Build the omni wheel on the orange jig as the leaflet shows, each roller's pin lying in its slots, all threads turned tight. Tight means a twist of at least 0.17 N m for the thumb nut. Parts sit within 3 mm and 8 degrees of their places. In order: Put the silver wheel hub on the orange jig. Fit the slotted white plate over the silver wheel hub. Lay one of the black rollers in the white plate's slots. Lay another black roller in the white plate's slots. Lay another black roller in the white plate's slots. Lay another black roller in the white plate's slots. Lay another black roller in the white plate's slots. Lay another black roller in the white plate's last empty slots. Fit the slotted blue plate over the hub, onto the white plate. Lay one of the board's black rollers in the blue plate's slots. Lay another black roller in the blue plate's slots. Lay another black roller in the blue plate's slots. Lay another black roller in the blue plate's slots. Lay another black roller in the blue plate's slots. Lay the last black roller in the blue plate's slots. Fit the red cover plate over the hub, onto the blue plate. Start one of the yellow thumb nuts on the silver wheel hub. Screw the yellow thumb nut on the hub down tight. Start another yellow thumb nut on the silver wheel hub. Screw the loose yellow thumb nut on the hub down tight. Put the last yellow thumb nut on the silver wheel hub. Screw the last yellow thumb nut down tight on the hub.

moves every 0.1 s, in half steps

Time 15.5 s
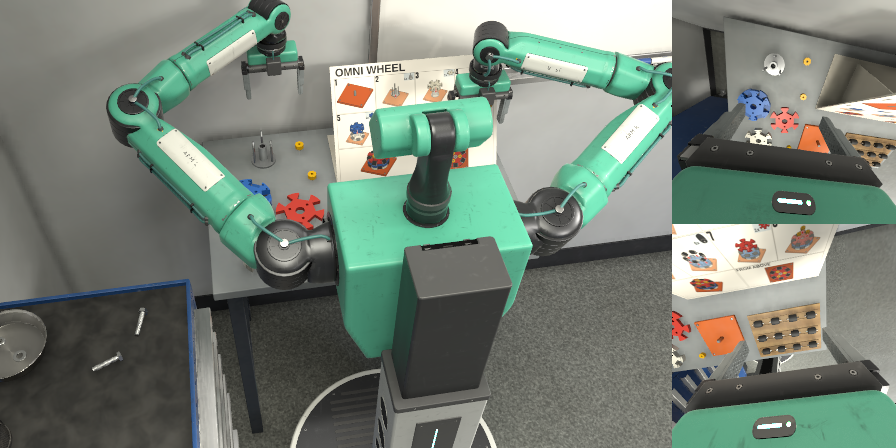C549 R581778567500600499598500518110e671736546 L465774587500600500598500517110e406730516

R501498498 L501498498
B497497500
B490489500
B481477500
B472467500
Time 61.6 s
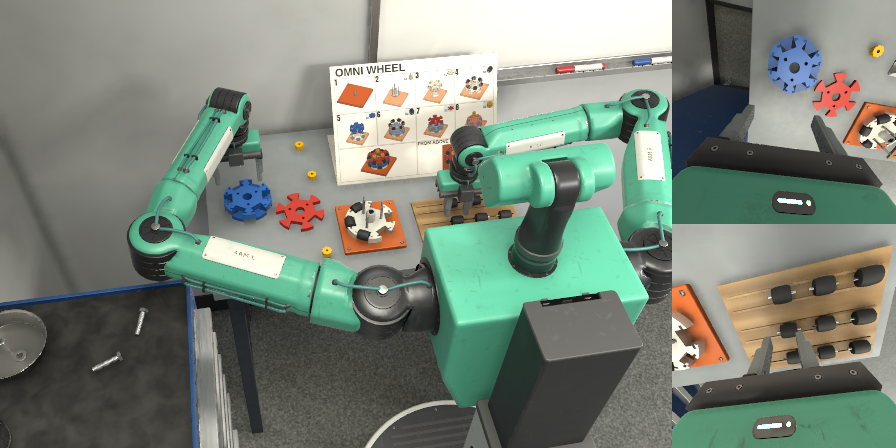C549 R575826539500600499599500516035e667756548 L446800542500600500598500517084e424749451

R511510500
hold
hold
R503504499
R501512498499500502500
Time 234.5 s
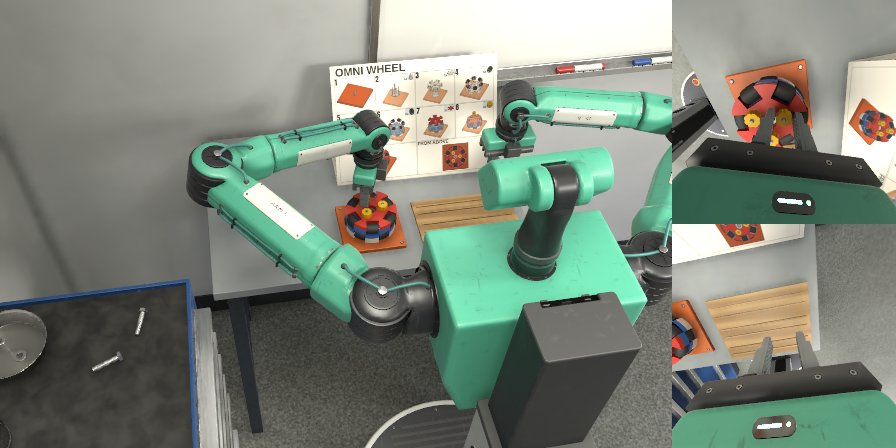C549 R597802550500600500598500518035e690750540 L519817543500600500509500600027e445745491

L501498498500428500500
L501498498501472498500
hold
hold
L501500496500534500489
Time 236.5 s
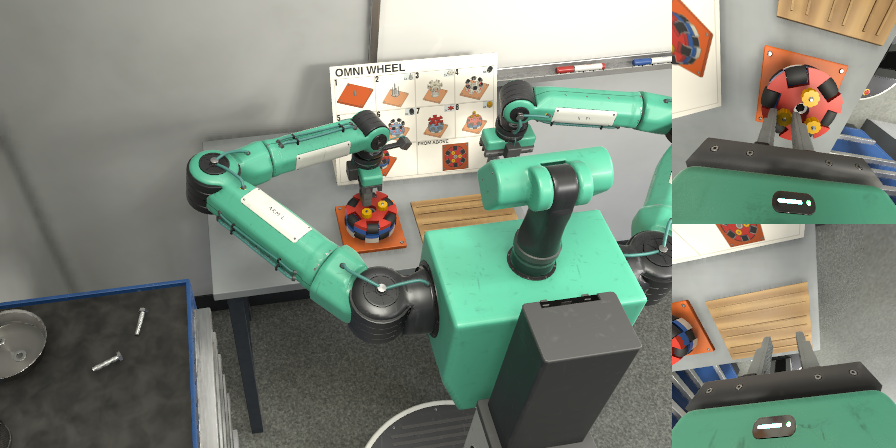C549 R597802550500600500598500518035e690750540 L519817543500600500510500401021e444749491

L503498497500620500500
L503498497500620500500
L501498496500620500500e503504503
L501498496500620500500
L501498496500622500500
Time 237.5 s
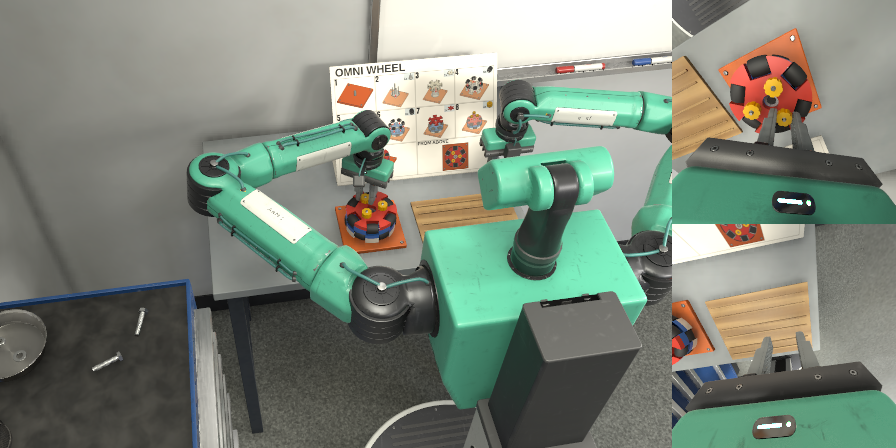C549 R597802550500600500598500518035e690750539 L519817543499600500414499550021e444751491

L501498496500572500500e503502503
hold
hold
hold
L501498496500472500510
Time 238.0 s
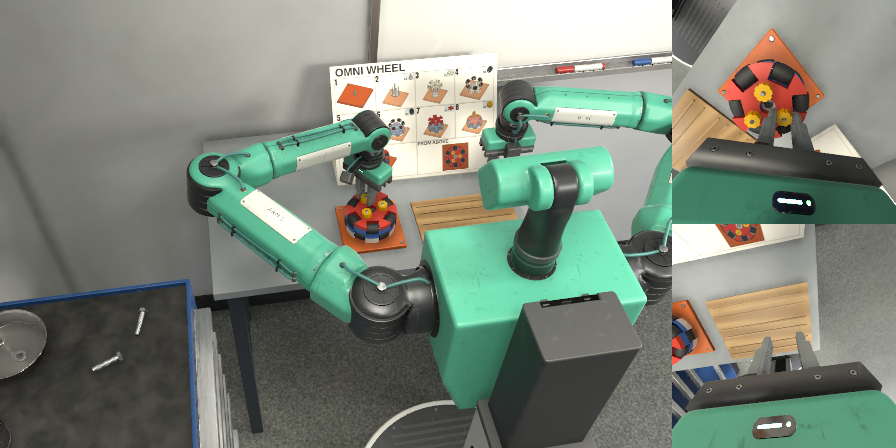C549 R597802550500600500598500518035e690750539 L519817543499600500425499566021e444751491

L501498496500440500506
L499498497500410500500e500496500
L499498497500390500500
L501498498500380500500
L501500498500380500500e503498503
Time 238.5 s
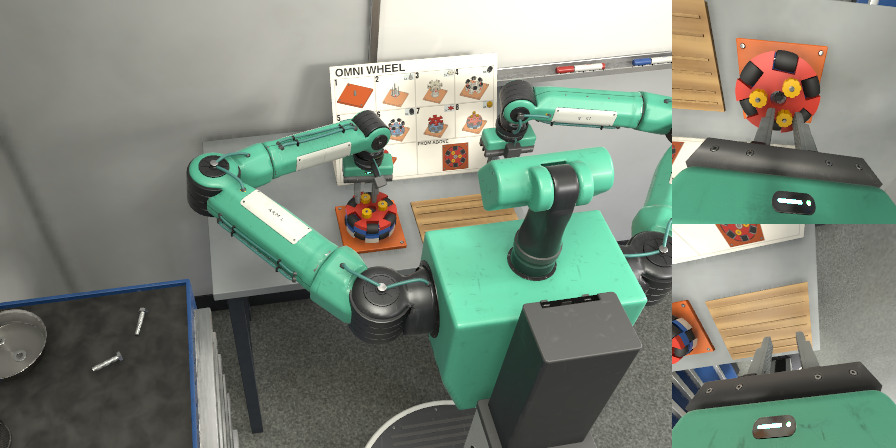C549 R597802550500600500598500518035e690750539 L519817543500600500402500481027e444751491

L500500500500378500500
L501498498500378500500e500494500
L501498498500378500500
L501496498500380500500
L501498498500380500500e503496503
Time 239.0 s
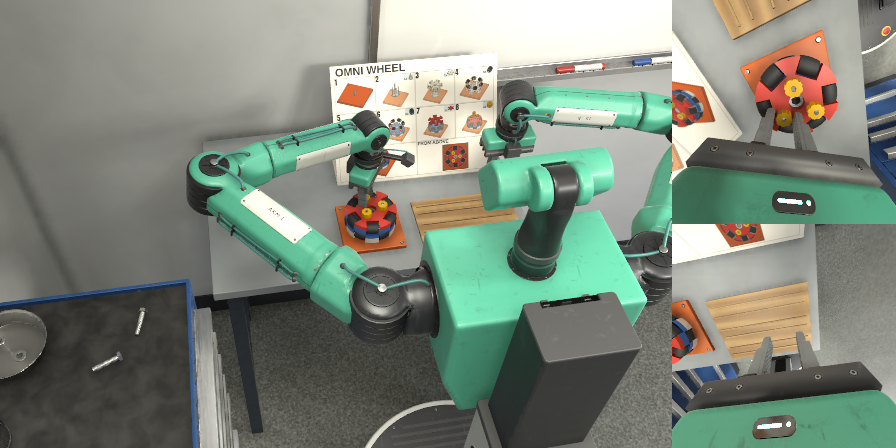C549 R597802550500600500598500518035e690750539 L519817543500600500473500404027e444750491

L501498498500378500500
L501498498500378500500e505494504
L501500496500380500500
L501498498500378500500e505496504
L501498498500378500500
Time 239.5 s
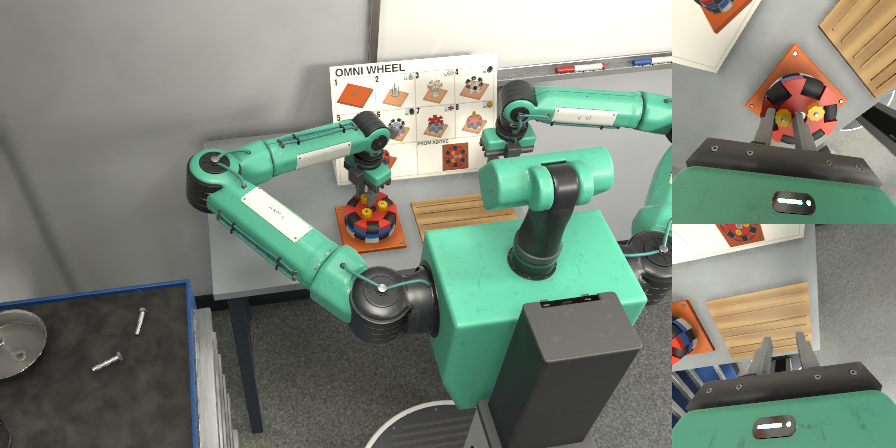C549 R597802550500600500598500518035e690750540 L519817543500600500574500433027e444748491

L501498498500378500500e505492504
L501498498500378500500
L501498498500380500500
L501500498500378500500e503496503
L501498498500378500500
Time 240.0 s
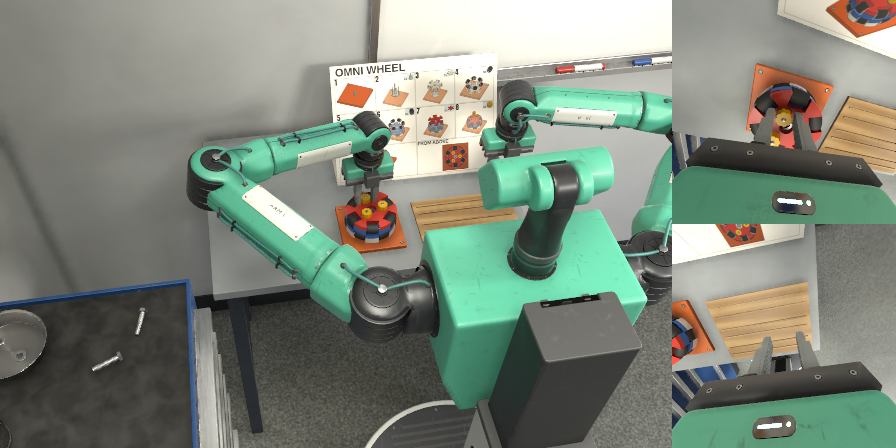C549 R597802550500600500598500518035e690750540 L519817543500600500593500537027e444747491

L501496498500380500500e500494500
L501498498501378498500
L501498498500378500500e500494500
L501498498500380500500
L501498498500388500500e505494504
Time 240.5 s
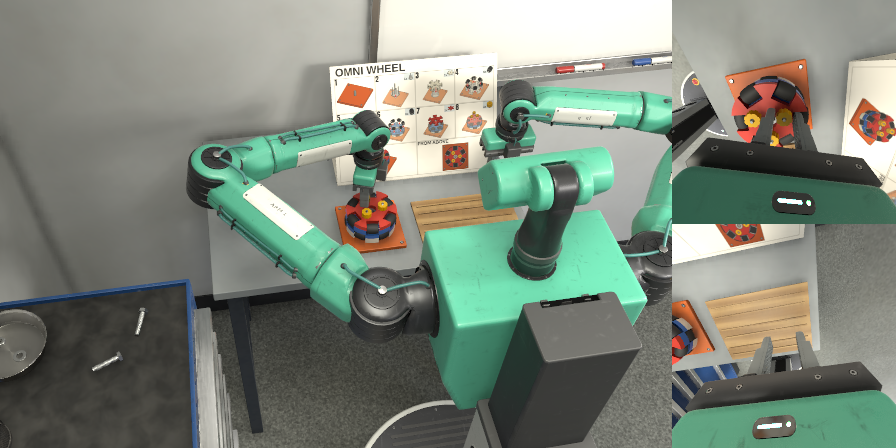C549 R597802550500600500598500518035e690750540 L519817543500600500509500600027e445745491

L501500498500428500500
L501498498502472501500
hold
hold
L501498498500534500489
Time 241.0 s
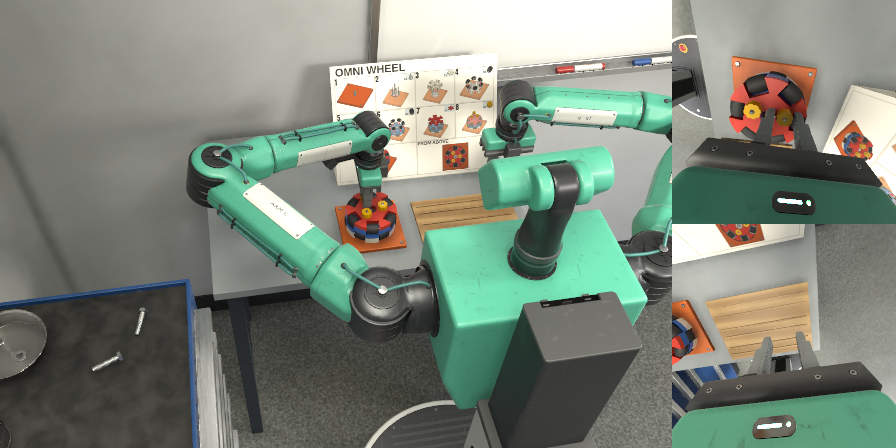C549 R597802550500600500598500518035e690750540 L519817543500600500489500599027e445745491

L501498498500570500500
L501500498500596500500e503504503
L501500498500612500500
L501500498500620500492
L501500498500620500500e501506503
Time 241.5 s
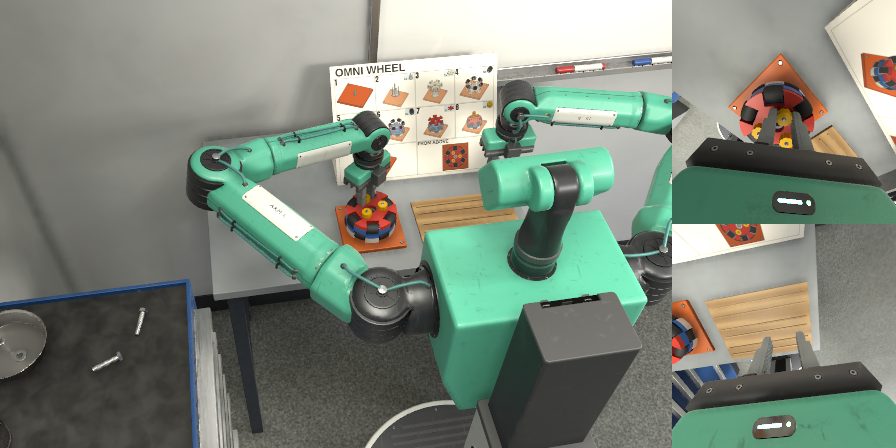C549 R597802550500600500598500518035e690750540 L519817543500600500575500566021e444746491

L501500498500620500500
L501500498500620500500
L501500498500620500500e501506503
L501500498500622500500
L501500498500620500500
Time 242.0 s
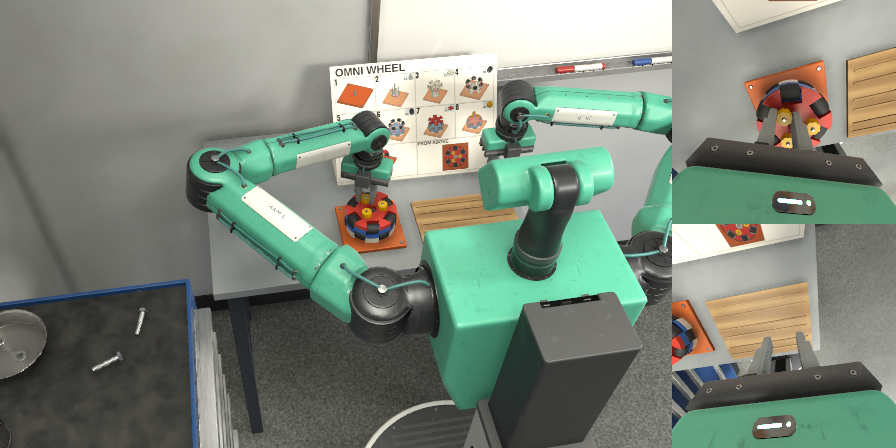C549 R597802550500600500598500518035e690750539 L519817543500600500593500463021e444747491

L503500499500620500500e504506506
L503500499500620500500
L503500499500622500500
L503500499500620500500e501506503
L503500497500620500500
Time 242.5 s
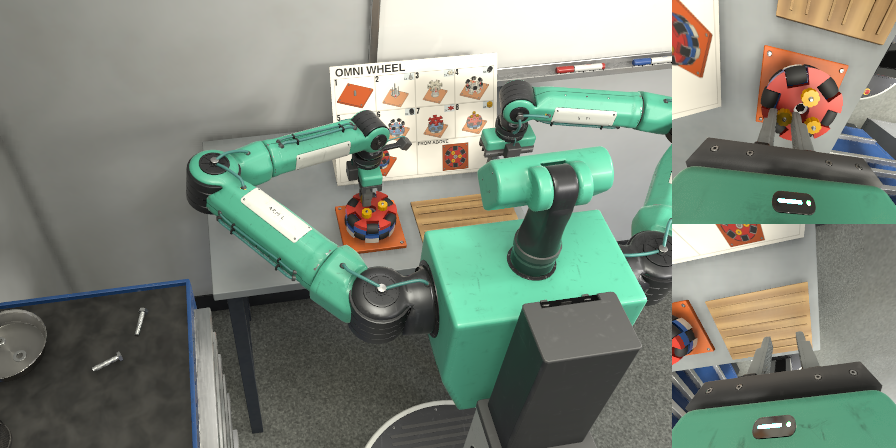C549 R597802549500600500598500518035e690750540 L519817543500600500510500400021e444749491

L503500497500620500500
L503500497500620500500e501502503
L503500497500622500500
L503500497500622500500
L501500496500620500500e501508503
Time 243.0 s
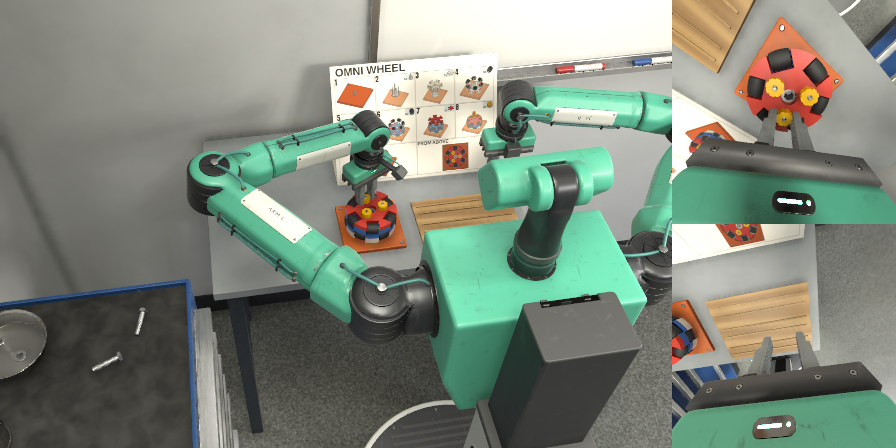C549 R597802550500600500598500518035e690750540 L519817543499600500415500447021e444750491

L501498496500620500500
L501500496500620500500e503504503
L501500496500620500500
L501500496500620500500
L501500496500612500500e503502503
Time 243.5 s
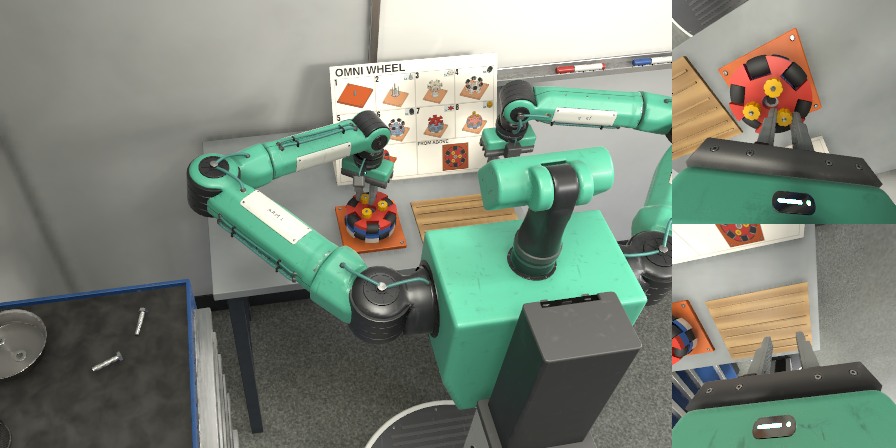C549 R597802550500600500598500518035e690750539 L519817543500600500414499550021e444752491

L501500496500572500500
L501498496500528500500
hold
hold
L501498496500472500510
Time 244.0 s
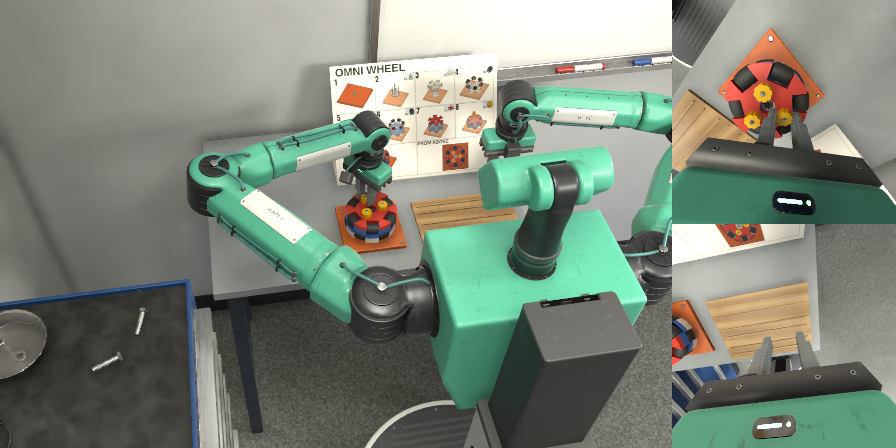C549 R597802550500600500598500518035e690750539 L519817543500600500426499567021e444751491

L501498496500440500506
L501498498500410500500
L498498499500390500500e500494500
L499500497500380500500
L501498498500378500500
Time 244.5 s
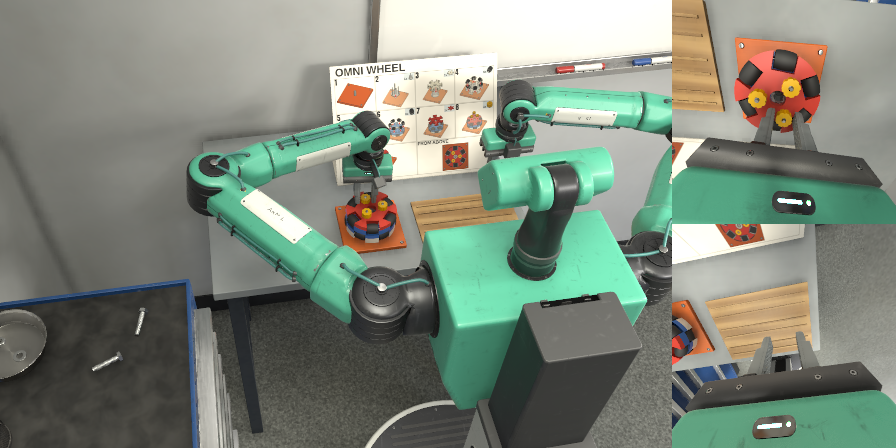C549 R597802550500600500598500518035e690750539 L519817543500600500402500482027e444751491

L501498498500380500500e503498503
L501498498500378500500
L501498498500378500500e505494504
L501498498500378500500
L501498498500378500500
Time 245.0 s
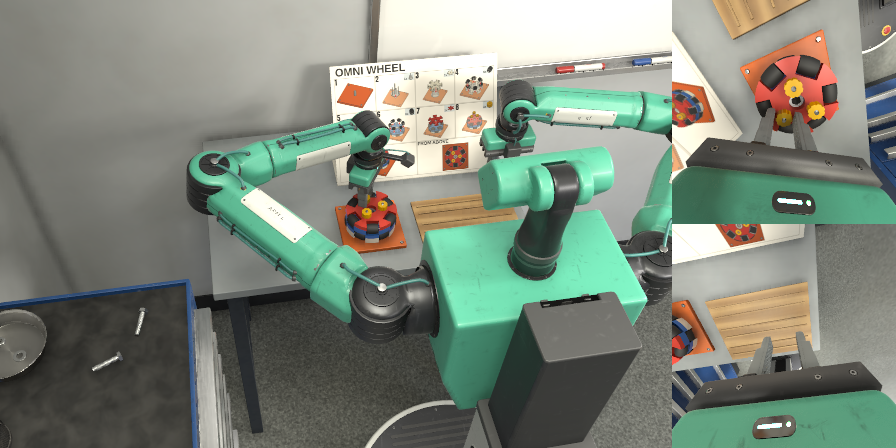C549 R597802550500600500598500518035e690750540 L519817543500600500473500404027e444750491

L501498498500380500500e505494504
L501498498500378500500
L501498498500378500500
L501500498500380500500e505494504
L501498498500378500500
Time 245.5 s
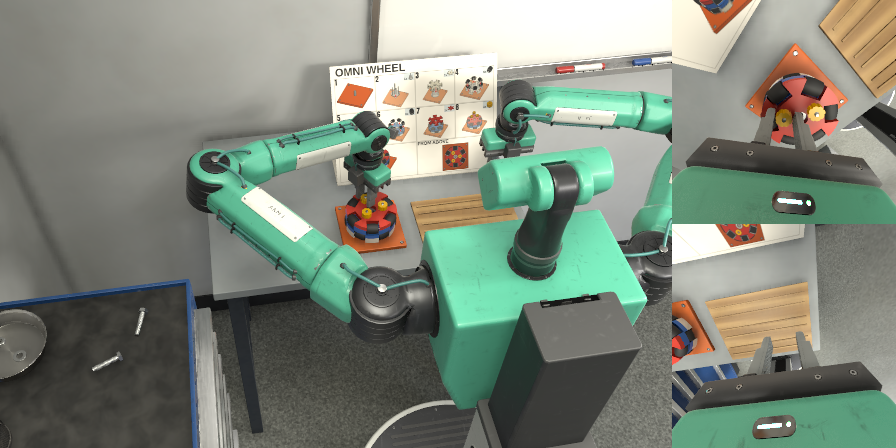C549 R597802550500600500598500518035e690750540 L519818543500600500566500425027e444748491

L501498498500378500500
L501498498500378500500e503498503
L501498498500380500500
L501498498500380500500e500492500
L499498497500378500500
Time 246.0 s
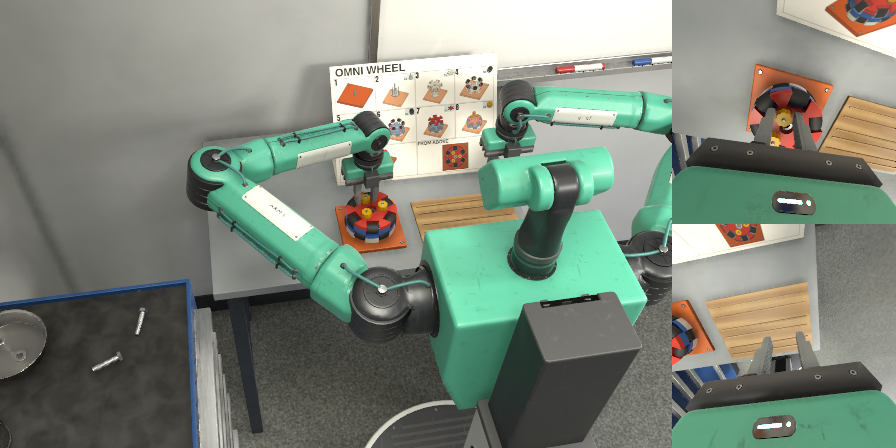C549 R597802550500600500598500518035e690750540 L519817543500600500593500536027e444747491

L501498498500378500500
L501498498500378500500e505494504
L501498498500380500500
L501498498502378501500
L501498498500386500500e500494500
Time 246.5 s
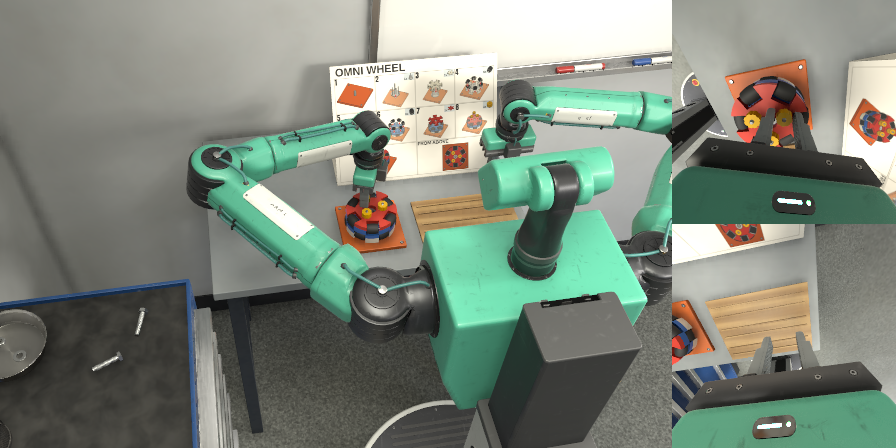C549 R597802550500600500598500518035e690750540 L519817543499600500509500600027e445746491

L501498498500428500500
L501498498500472500500
hold
hold
L501498498502532501482
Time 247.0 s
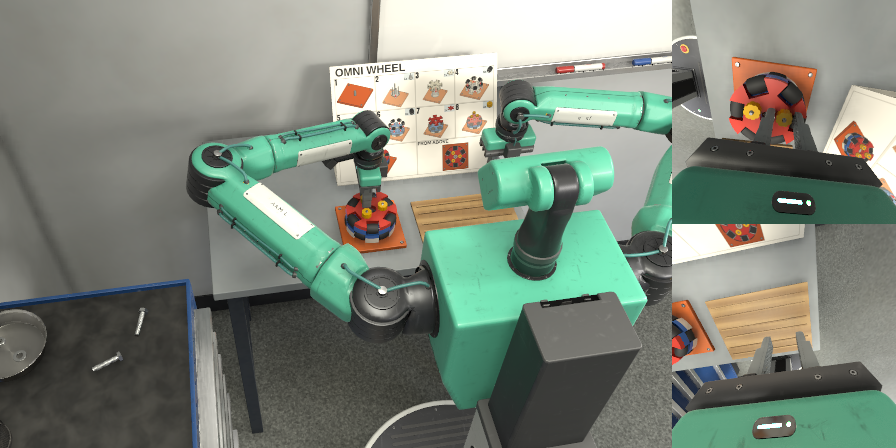C549 R597802550500600500598500518035e690750540 L519817543500600500489500599027e445745491

L501498498502566501500
L501498498500592500500e501506503
L501498498500604500500
L501498498500612500500e501506503
L501498498500614500500
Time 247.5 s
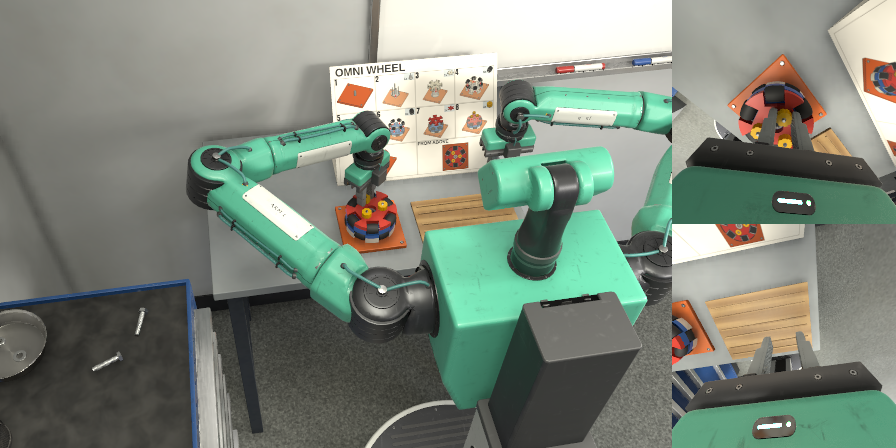C549 R597802550500600500598500518035e690750540 L519817543500600500571500570021e444746491

L501498498500614500500e501506503
L501498498500612500500
L501498498500614500500e503502503
L501498498500614500500
L501498498500614500500
